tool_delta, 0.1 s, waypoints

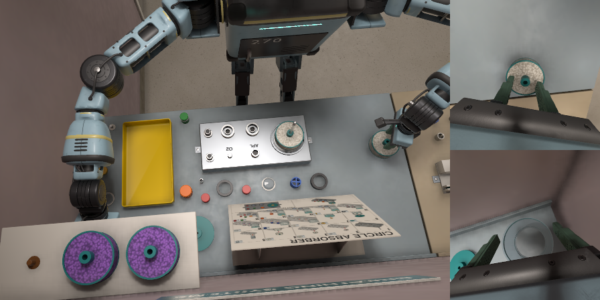R -369 1007 31, -1 79 -61, -100 0 1, 110. L 515 1063 375, -1 100 0, 28 0 96, 45. Base. Camera 1133, -2 95 31, 100 2 0

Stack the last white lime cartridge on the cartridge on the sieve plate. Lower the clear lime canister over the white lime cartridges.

R500500501500500500500 L496499505500501500500 B500500500
